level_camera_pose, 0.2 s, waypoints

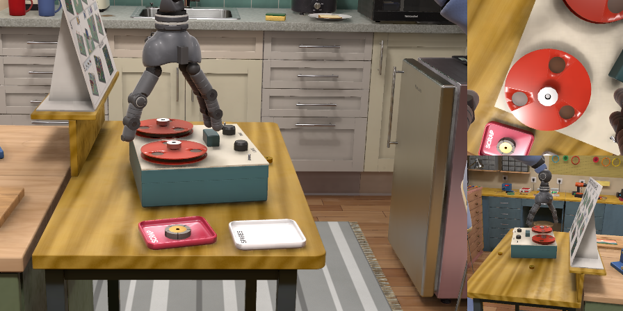R -107 368 1406, 0 100 0, 84 0 53, 152, tips 0 -89 178, 15 89 179, -15 90 179. Base. Camera 512, 1 29 96, 100 -2 0
R473592602500600500584500553152t500500500i500500500m500500500 B500500500

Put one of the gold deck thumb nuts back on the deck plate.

R473591602t500499499i500499499m500499499
